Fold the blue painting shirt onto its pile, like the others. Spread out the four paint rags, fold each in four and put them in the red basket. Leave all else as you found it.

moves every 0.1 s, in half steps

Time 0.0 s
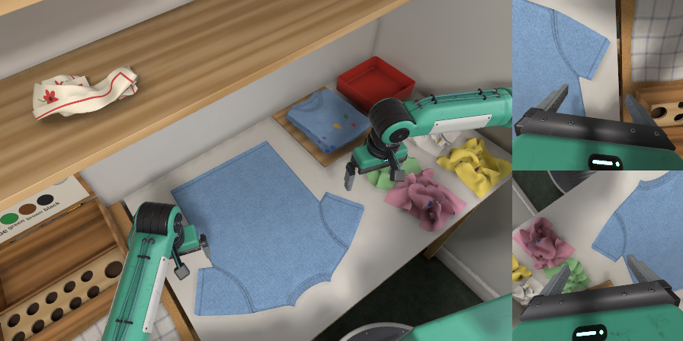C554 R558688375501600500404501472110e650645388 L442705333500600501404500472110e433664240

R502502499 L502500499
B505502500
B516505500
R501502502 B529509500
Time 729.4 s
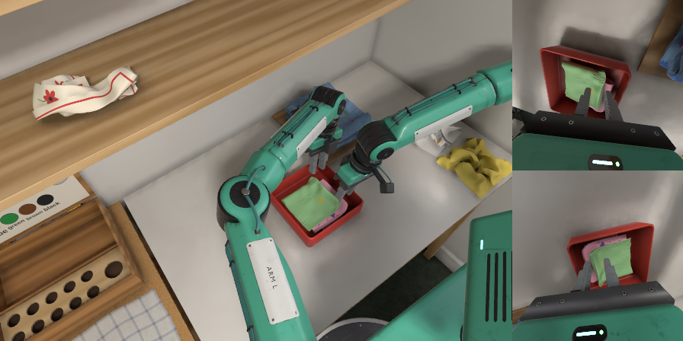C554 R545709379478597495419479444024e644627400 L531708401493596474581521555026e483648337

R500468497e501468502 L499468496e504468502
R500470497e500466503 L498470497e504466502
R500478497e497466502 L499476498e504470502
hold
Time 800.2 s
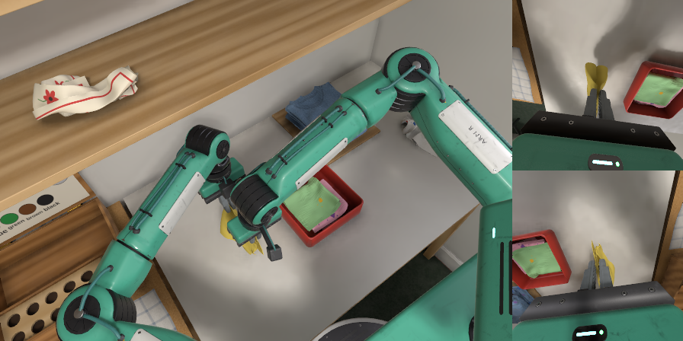C554 R485693342492599512418500443008e565617385 L471691361510599486582500557006e424649286

hold
hold
hold
L504502499
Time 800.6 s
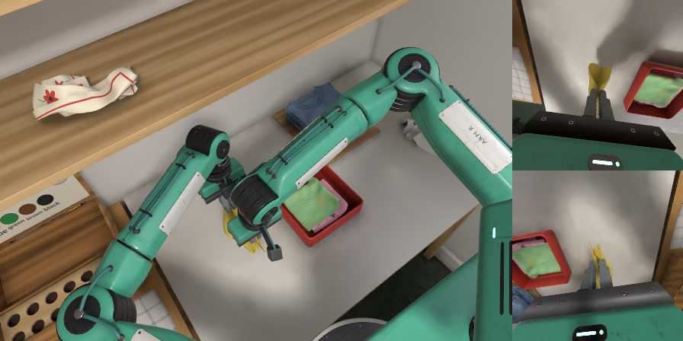C554 R485693342492599512418500443008e565617385 L471691361510599486582500557006e424650286

hold
hold
L503500500
hold
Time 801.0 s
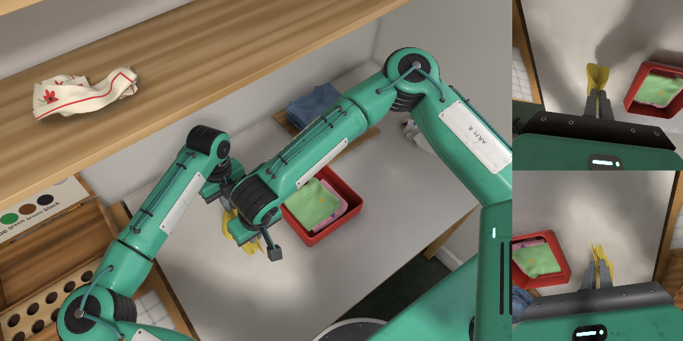C554 R485693342492599512418500443008e565617385 L471691361510599486582500557006e424650286

hold
hold
hold
hold
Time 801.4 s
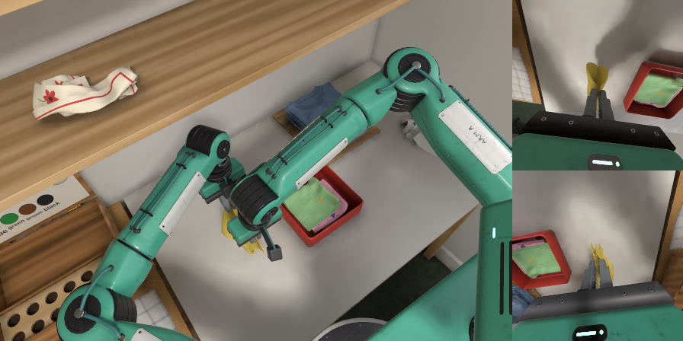C554 R485693342492599512418500443008e565617385 L471691361510599486582500557006e424650287

hold
hold
hold
hold
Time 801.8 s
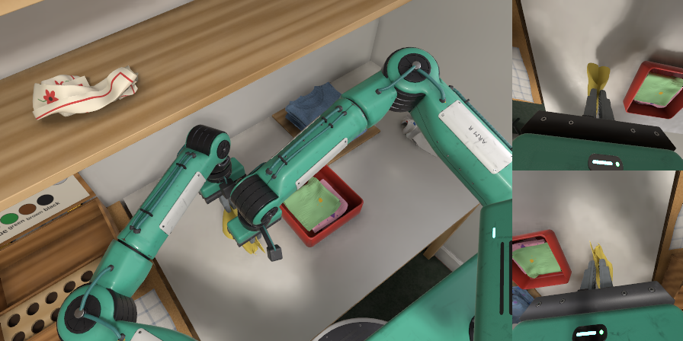C554 R485693342492599512418500443008e565617385 L471691361510599486582500557006e424650287

hold
hold
hold
hold
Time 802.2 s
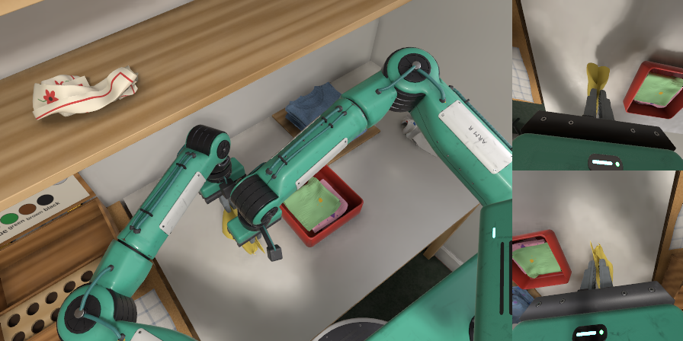C554 R485693342492599512418500443008e565617385 L471691361510599486582500557006e424650287

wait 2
R503502500502500503500 L502500499502500503500
R506506501506498505500 L503498498506498505500
R506508501511494509500 L503496498511494509500
R504510502516492513500 L502494496516492513500
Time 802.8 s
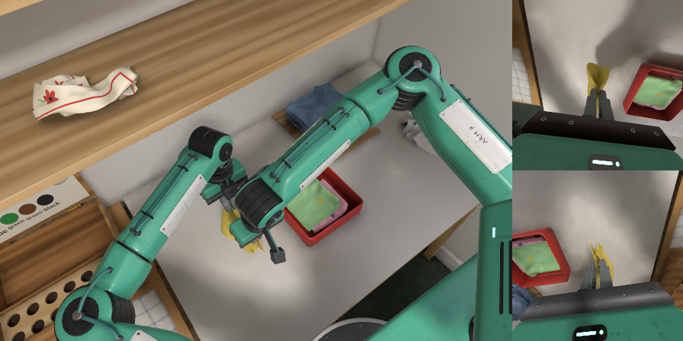C554 R485694342488598516419500442008e565616385 L471691361506599491581500558006e424649285

R505512504518492515500 L500494497518492515500
R505514504518492515500 L500494497518492515500
R505514507520492515500 L502494499519492516500
R503514508520492515500 L500492497520492515500
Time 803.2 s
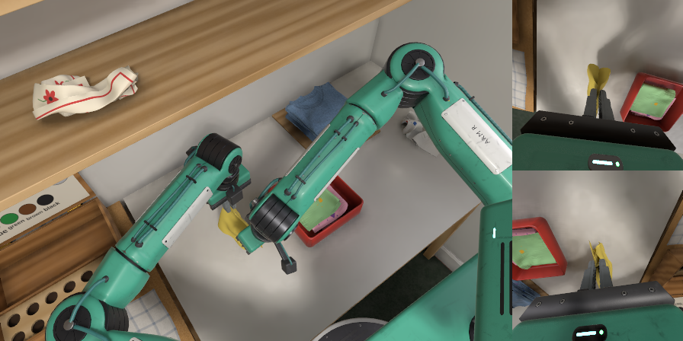C554 R486696343477593528423500437008e565614384 L471689361495600504577501563006e422647282

R502512506519492516500 L502492496520492515500
R502512506517492517500e500486493 L502492496519492516500
R500512507517490517500 L502494499517490517500
R501512509517490517500 L500494497517490517500
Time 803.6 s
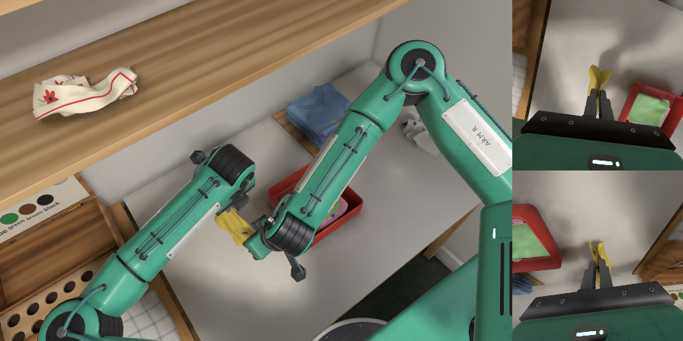C554 R485698344466586537426500432008e565611382 L471688360485597517574500567006e421646280

R500512510517492517500 L500494497517492517500
R498510511517492517500 L500492497517492517500
R497510510517492517500 L502492496517492517500
R496510508517492517500 L502494496515490518500
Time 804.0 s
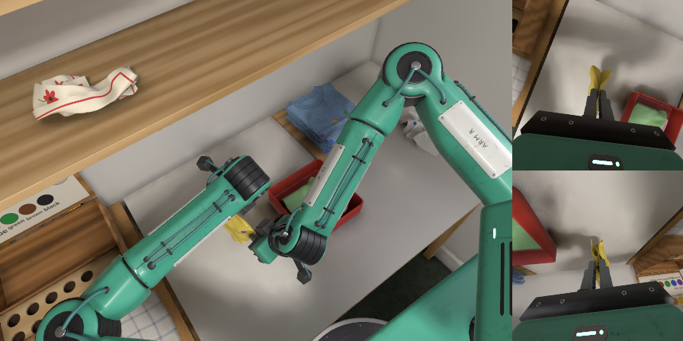C554 R485700347453576545431500427008e564612382 L470686360472592527569500572006e421644279

R496510508517492520500e492504496 L500494497515490518500e505484511
R494508509517492520500 L502494499515492518500
R493506510515490518500 L503492498514492520500
R493506510515490518500 L502492496515492521500
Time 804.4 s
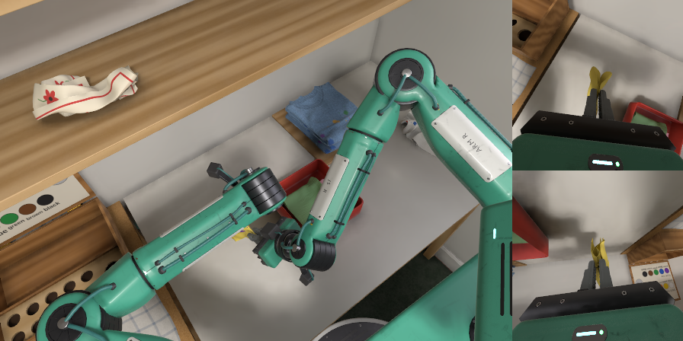C554 R483702348440563550436500423008e561614381 L470685359458583535564500577006e422642282

R494506512514492520500 L502494499515492518500
R494506509513494518500 L503496498514492517500e509480516
R494504509511496512500 L502496499509494513500e509470513
R496502505509496509500 L503496498507496510500e506472508
